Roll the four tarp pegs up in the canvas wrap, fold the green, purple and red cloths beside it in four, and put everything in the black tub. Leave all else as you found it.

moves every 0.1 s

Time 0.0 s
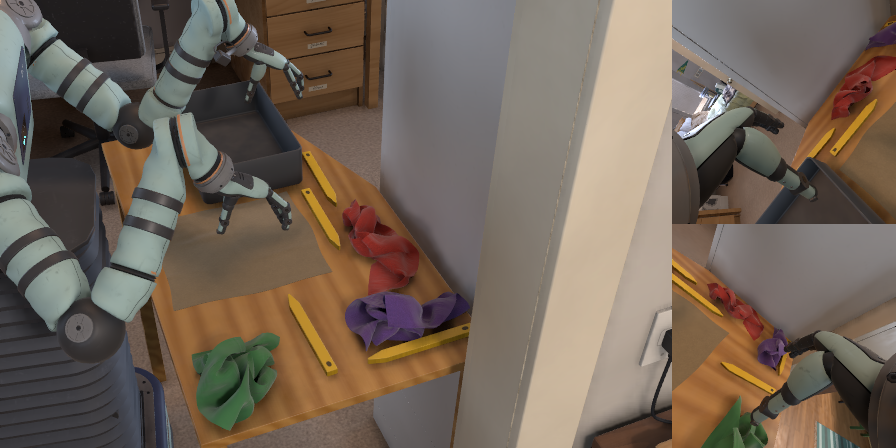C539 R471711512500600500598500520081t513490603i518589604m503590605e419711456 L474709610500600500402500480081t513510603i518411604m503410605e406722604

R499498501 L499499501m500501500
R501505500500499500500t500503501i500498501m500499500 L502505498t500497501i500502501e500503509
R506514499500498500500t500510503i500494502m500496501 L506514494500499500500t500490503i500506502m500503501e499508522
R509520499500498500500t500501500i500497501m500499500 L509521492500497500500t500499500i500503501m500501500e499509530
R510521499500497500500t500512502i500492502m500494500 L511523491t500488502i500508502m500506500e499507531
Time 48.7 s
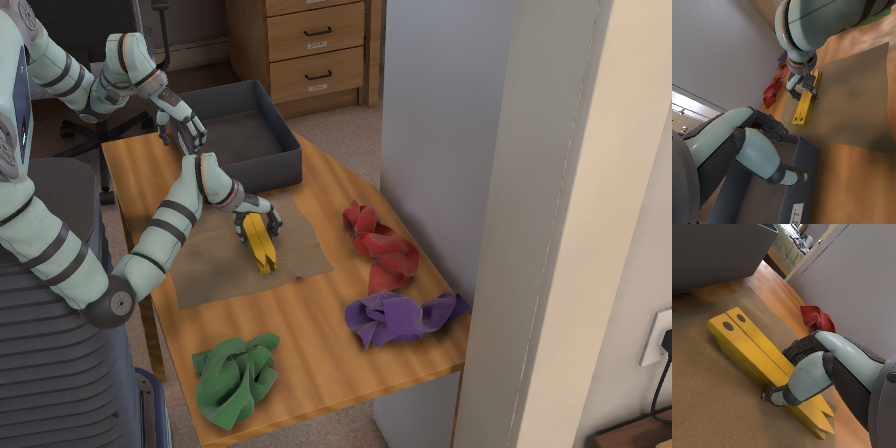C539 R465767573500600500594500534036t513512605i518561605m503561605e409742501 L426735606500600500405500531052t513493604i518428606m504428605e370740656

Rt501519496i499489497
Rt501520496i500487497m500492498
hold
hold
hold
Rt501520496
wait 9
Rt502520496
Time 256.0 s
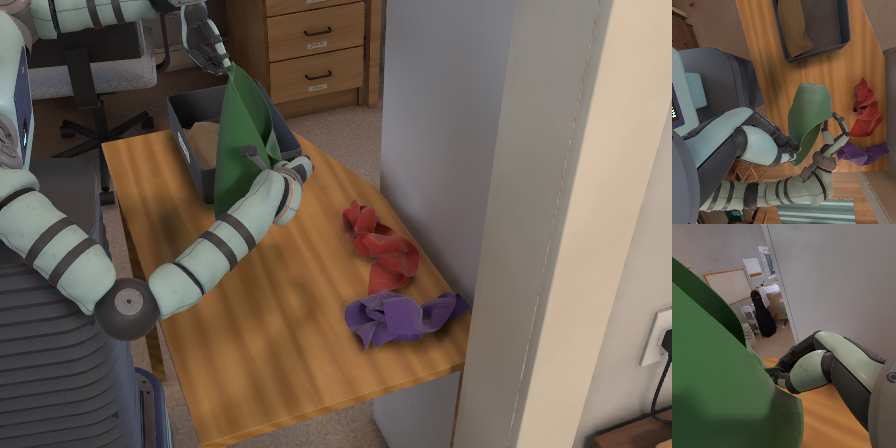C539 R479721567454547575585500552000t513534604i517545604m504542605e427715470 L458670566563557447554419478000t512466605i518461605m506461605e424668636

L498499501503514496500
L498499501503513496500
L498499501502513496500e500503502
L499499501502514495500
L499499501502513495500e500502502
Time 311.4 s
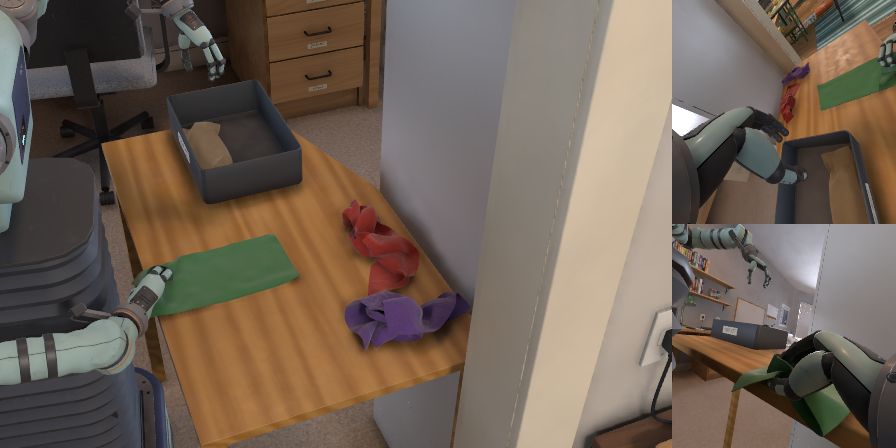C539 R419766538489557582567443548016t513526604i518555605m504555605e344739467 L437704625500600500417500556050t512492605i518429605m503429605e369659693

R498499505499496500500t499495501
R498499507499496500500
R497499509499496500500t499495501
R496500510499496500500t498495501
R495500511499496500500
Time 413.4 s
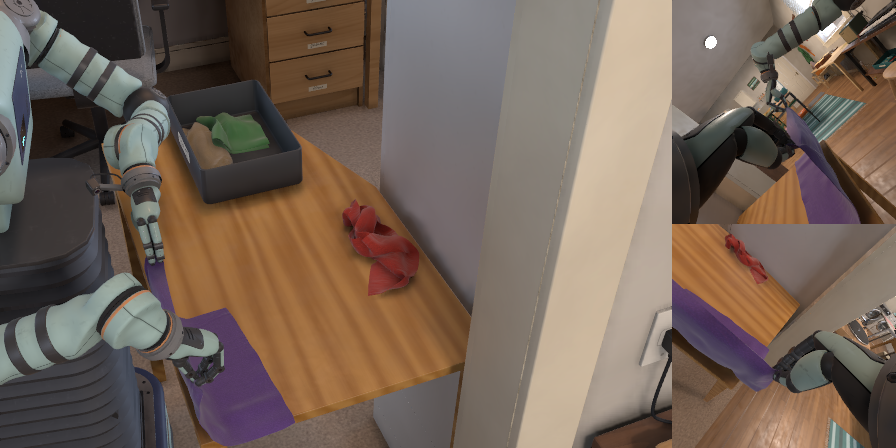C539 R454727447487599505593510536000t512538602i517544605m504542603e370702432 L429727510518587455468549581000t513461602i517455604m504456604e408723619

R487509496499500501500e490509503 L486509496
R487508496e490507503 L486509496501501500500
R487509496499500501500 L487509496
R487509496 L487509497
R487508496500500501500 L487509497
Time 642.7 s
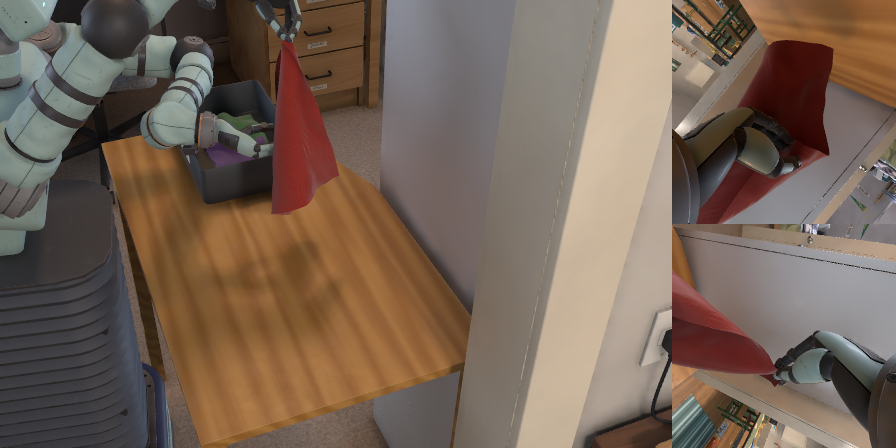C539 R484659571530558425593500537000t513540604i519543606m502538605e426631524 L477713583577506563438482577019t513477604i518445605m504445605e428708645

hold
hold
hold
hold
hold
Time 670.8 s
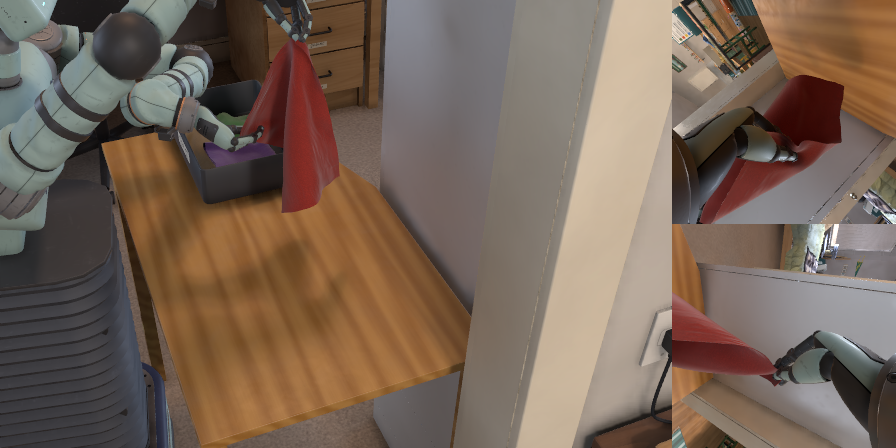C539 R489660572540565436582506557000t512540604i519543606m502538605e431635516 L467711579578525557446481582000t511466606i518460605m504460606e428712642

R505501506503489504500 L486493499495502508500
R505501507503489504500 L485492500495502508500
R505501507503489504500 L485491500495502508500
R504503508502489505500 L485490501494502509500
R504503509503489505500 L485489502494502509500
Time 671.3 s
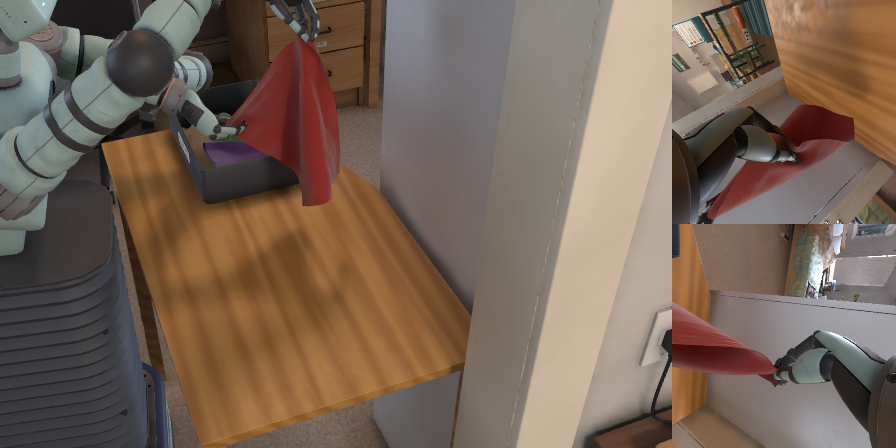C539 R492662576546572448568510572000t512540604i519543606m502538605e435640513 L460708579575543550453482586000t511466606i518460605m504460606e428714641

R505504510503488505500 L484488503495503509500e503483508
R505505511503487505500 L484487503495503509500e504472514
R504505512503488504500 L485486503494502509500e502475513
R503506512503488504500 L485486504494502509500
R502507513503487505500 L485486505494503510500
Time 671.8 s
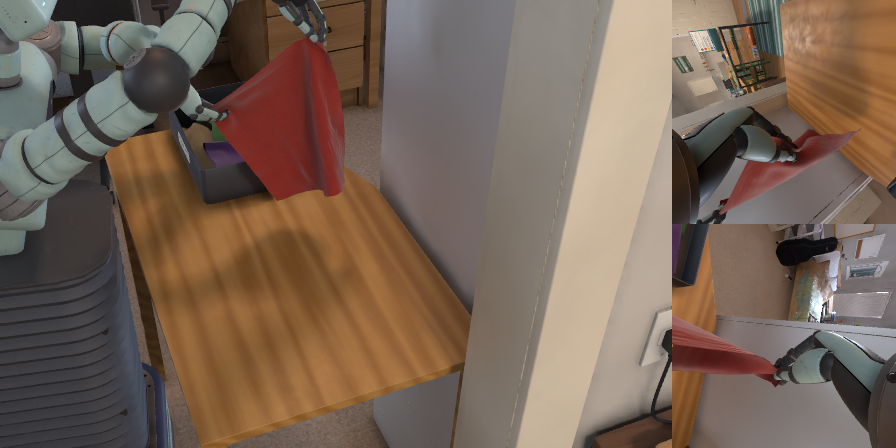C539 R496666583549579464547511588000t512540604i519543606m502538605e440646512 L451701581568562540461484591000t511466606i518460605m504460606e429702646

R502508513503487505500 L486485506494503510500
R501508514503488505500 L487485508494503509500
R500507514503488505500 L488486508494503509500
R499507514503488505500 L489486509494502509500
R498507514503488505500 L490486510494502509500
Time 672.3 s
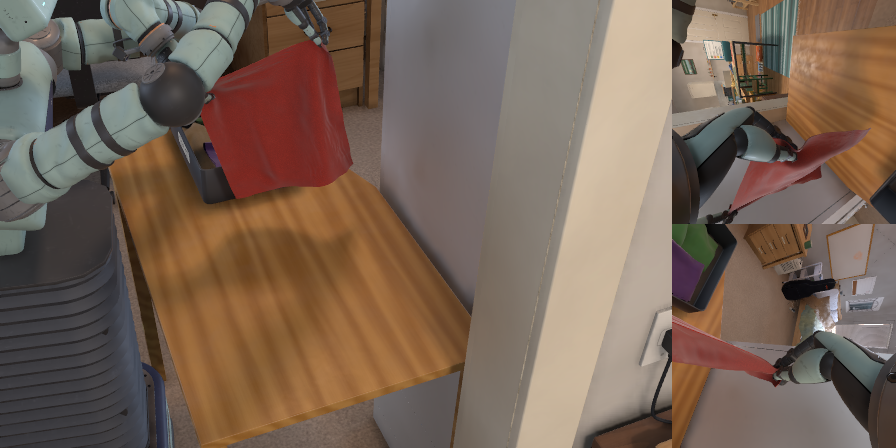C539 R496671592547586480524509597000t512540604i519543606m502539605e445652514 L445695585557577529469488594000t511466606i518460605m504460607e428695653

R498506514503489505500 L490487510495502509500e496501511
R497506514503489504500 L491488511495503509500e496502510
R497506514503489504500 L492488511495503508500e495501512
R497506514502489504500 L492488511495502508500e495501512
R496504513502490504500 L492489512495502508500
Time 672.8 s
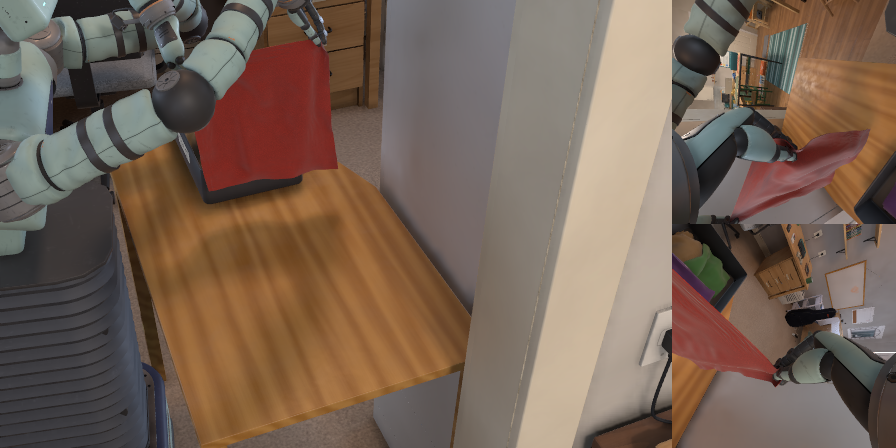C539 R495676600543590493503506600000t512540604i519542606m502539605e447658518 L440689591545587518475493597000t511466606i518461605m504460607e425693660

R496505513503490504500 L492490512496502507500
R496504513503491504500 L493490511496502507500
R496504512502492504500 L494490511496502507500
R496504511502492503500 L495492511496501506500
R496503510502493502500 L495492510497501505500
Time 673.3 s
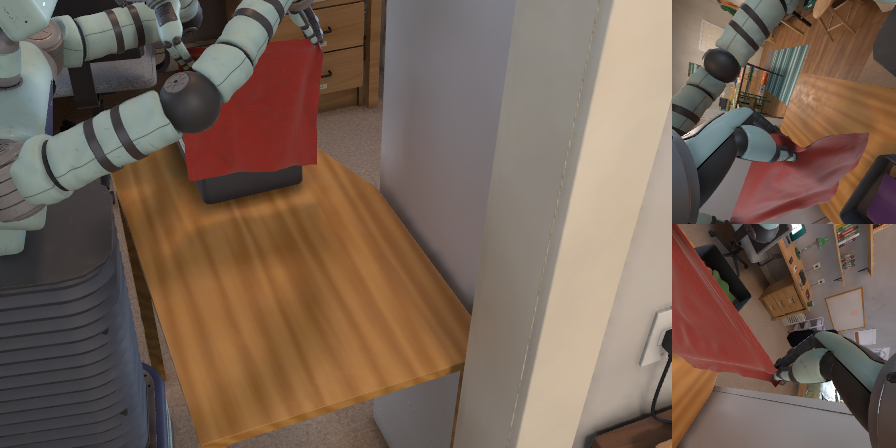C539 R494678607537593503488502599000t512540604i519542606m502539605e448662524 L437685596535593510478498598000t510466606i518461605m504460607e421693666

R496502509502493502500 L495493509497502505500
R496502507501494502500 L495494507497502504500
R497501504 L497496504499500503500
R498499500500499501500
L499498499500500500500
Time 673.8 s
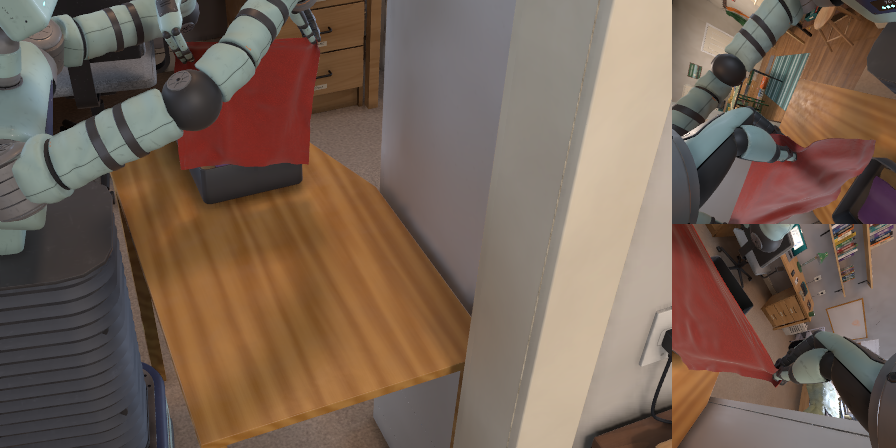C539 R493680611533594507480500598000t512540604i519542606m502539605e448664528 L435683600530595506480500598000t510466606i518461605m504460607e419693670

hold
hold
hold
hold
hold
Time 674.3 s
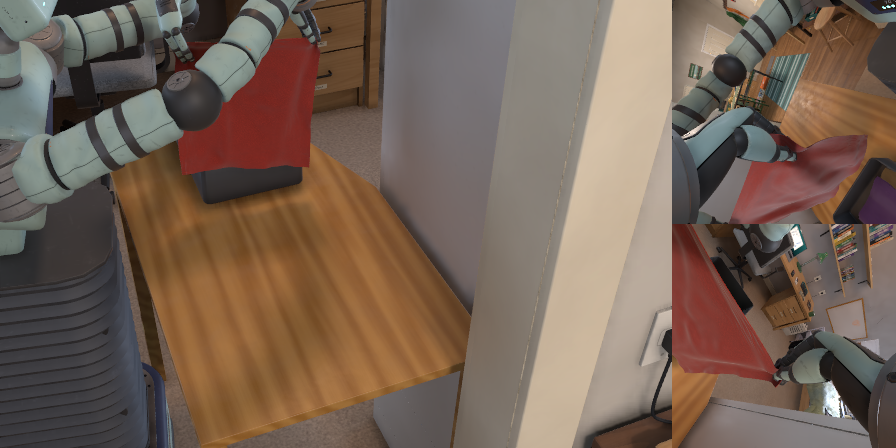C539 R493680611533594507480500598000t512540604i519542606m502539605e448664528 L435683600530595506480500598000t510466606i518461605m504460607e419693670

R499499498
hold
hold
hold
hold
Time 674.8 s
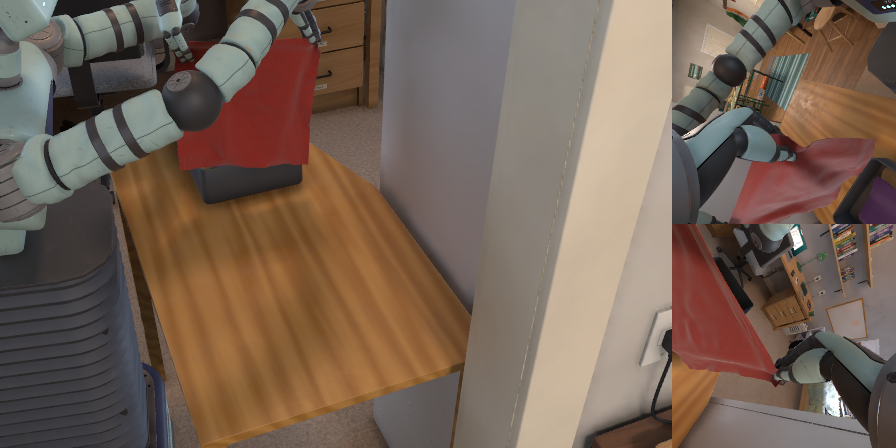C539 R493680610533594507480500598000t512540604i519542606m502539605e448664528 L435683600530595506480500598000t510466606i518461605m504460607e419693670

hold
hold
B498498501
B492491506
B484482512
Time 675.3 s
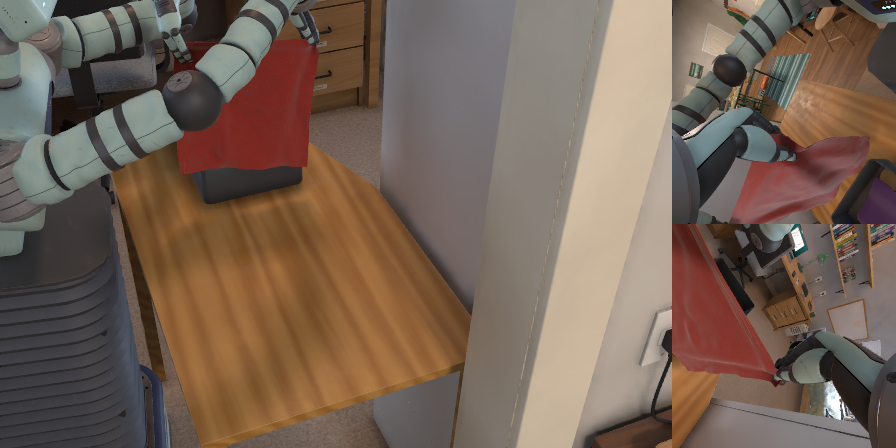C539 R491681611533594507479501598000t512540604i519542606m502539605e448664527 L434684599529595506479501598000t510466606i518461605m504460607e417693668

B475472518
B468463523
B463457527
B461455528
B460455528
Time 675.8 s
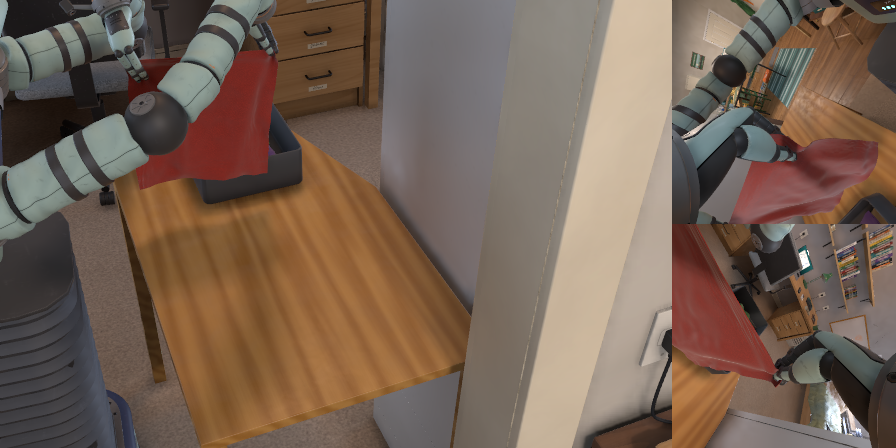C539 R474679598533594510471500596000t512540604i519542606m502539605e438664512 L417683582529595509471500596000t511466606i518461605m504460607e396692651

B463457527
B468462524
B473469520
B481479514
B490489507
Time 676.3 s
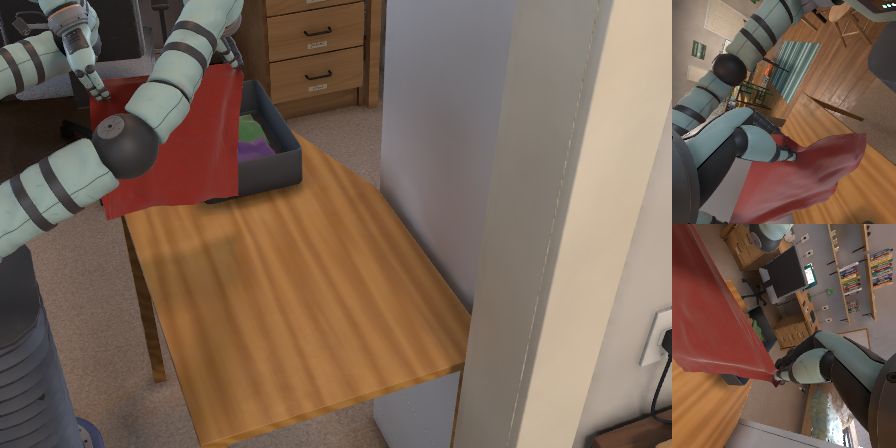C539 R458679586532594513463499593000t512540604i519542606m502539605e430664499 L404683565528595512463500593000t511466606i518460605m504460607e376693633

hold
hold
hold
hold
hold
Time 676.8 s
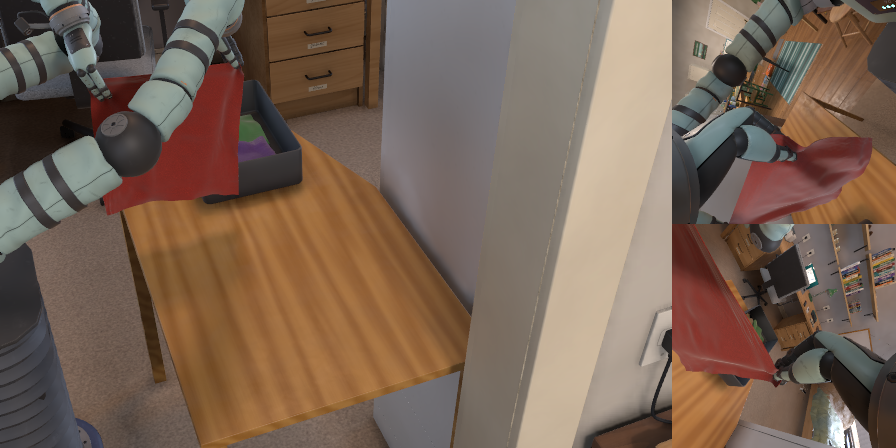C539 R459680588532594513463500593000t512540604i519542606m502539605e430664498 L404683567528595511463500593000t511466606i518460605m504460607e376693632

hold
hold
hold
hold
hold
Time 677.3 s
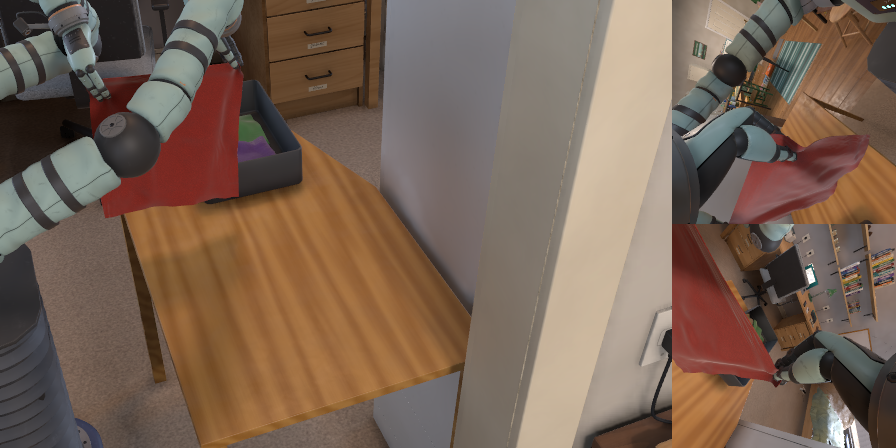C539 R459680587532594513463500593000t512540604i519542606m502539605e430664498 L404683566528595511463500593000t511466606i518460605m504460607e376693632

hold
hold
hold
hold
hold
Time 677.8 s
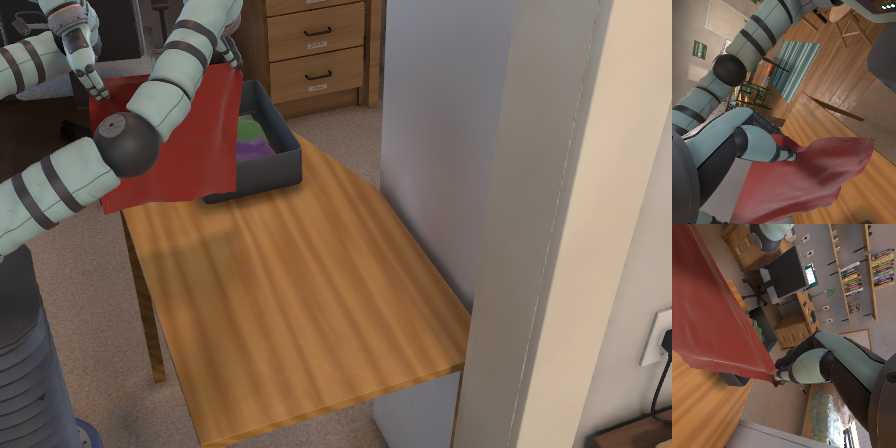C539 R459680587532594513463500593000t512540604i519542606m502539605e430664498 L404683566528595511463500593000t511466606i518460605m504460607e376693632

hold
hold
hold
hold
hold
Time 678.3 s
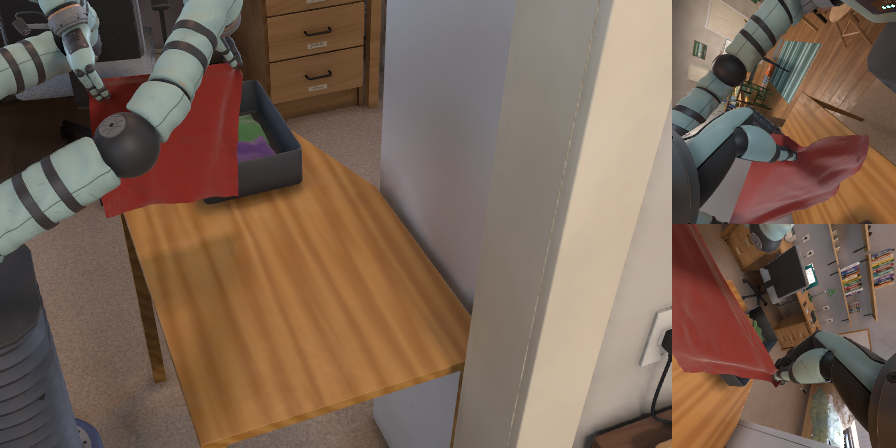C539 R458680587532594513463500593000t512540604i519542606m502539605e430664498 L404683566528595511463500593000t511466606i518460605m504460607e376693632

hold
hold
hold
hold
hold
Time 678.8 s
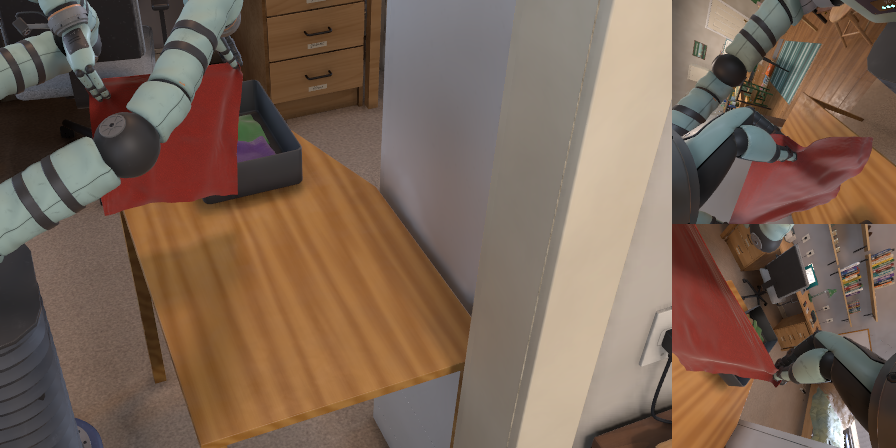C539 R459680587532594513463500593000t512540604i519542606m502539605e430664498 L404683566528595511463500593000t511466606i518460605m504460607e376693632

hold
hold
hold
hold
hold
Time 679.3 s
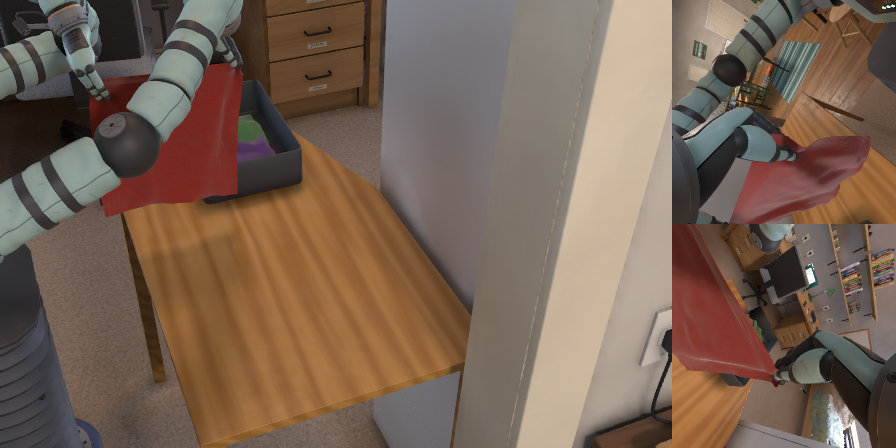C539 R459680587532594513463500593000t512540604i519542606m502539605e430664498 L404683566528595511463500593000t511466606i518460605m504460607e376693632

R501508500 L502510500
R504517501 L505522501
R505520501 L507526501
R504519501 L506525501e499531496
R503518500 L504523500e499530495
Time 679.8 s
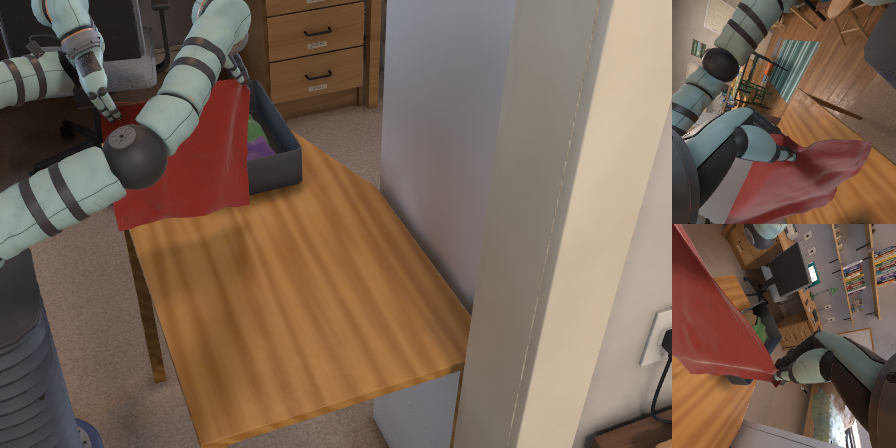C539 R461690588532594513463500593000t512540604i519542606m502539605e432668498 L407696567528595511463500593000t511466606i518460605m504460607e375704631

R502519499501501500500 L503521499e498527495
R502518497502500500500 L502520497502500500500e498521495
R502518494503499501500 L502519495503499500500e499516495
R502518490503499501500 L502518492504499501500e502513493
R503518488503499501500 L503518489504499502500
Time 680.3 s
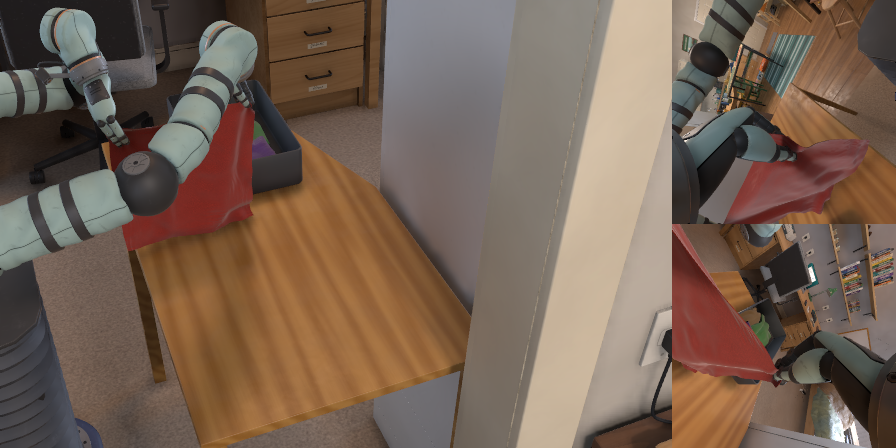C539 R463700586531594517462496592000t512540604i519542606m502539605e436676493 L409707565527595516462495592000t511466606i518460605m504460607e375714629

R504516486503498502500 L503516487503499501500
R503516486503498502500 L503515487503499501500
R503515486504499501500 L503515487504499501500
R504514486504499501500 L504514486504498501500
R504514484503498502500 L505513485503498501500e507509486
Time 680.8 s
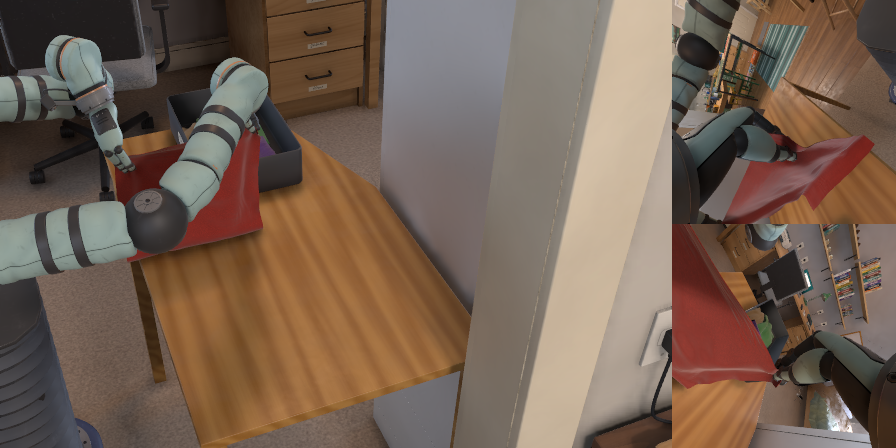C539 R465710579527593524460489591000t512540604i519542606m502539605e439685483 L411716558524594523460488591000t511466606i518460605m504460607e378717624

R505513483503498502500 L505513485503499501500e507510484
R505513483504499501500 L505512484503499502500e507507485
R505512483504499501500 L505512484503499501500e508505485
R505511483503498502500 L504512484504499501500e507506485
R505512484503498502500 L504511484504499501500
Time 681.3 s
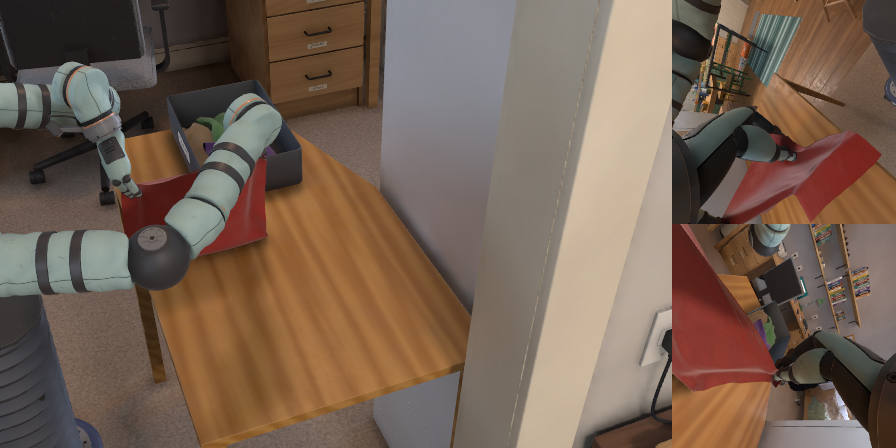C539 R469717570524592530458482589000t512540604i519542606m502539605e440693473 L415724550521593530458481589000t511466606i518460605m504460607e382720616

R505511484503499501500 L505510485503499501500
R504512484503499501500 L504511485502499501500
R505511484 L504510485502499501500
R505510485502499501500 L505510485502499500500
R505510485503499501500 L504510486502499500500e503510483
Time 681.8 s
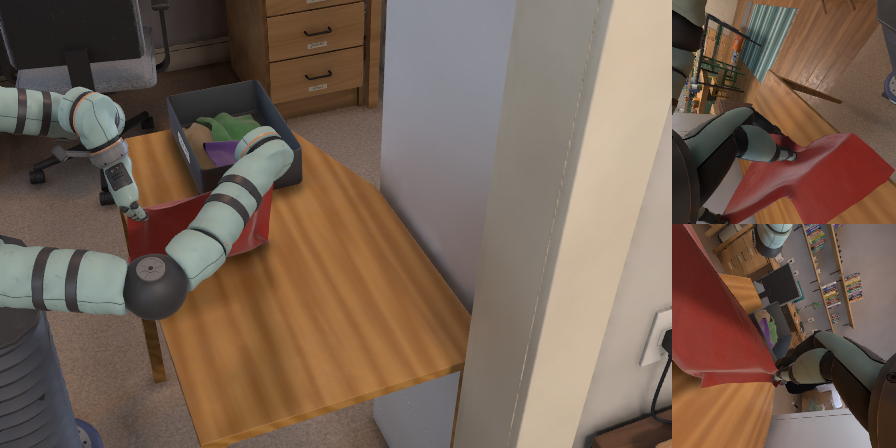C539 R472724561521591536457476587000t512540604i519542606m502539605e440699465 L418731542519592535457476587000t511466606i518460605m504460607e385721608

R504510485 L504510486502499501500
R504509486502499500500 L504509485502499501500
R505509486502499501500 L504509486502500500500
R505509486502499501500 L504509487502500500500
R504509486503499501500 L504509486502499501500e504500488
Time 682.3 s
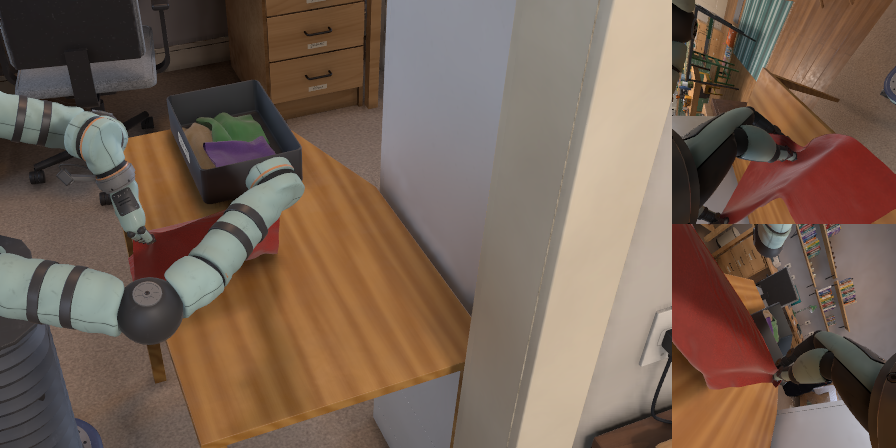C539 R476730554519590540455472585000t512540604i519542606m502539605e439705458 L421737534516591539457471585000t511466606i518460605m504460607e387724599

R504509486 L504508486e505495491
R504509486 L504508486501500500500e505493494
R504509486501499500500 L504509487501500500500e504492494
R504509486 L504509487e504492493
R504509486501500501500 L504508487501499500500e505492493
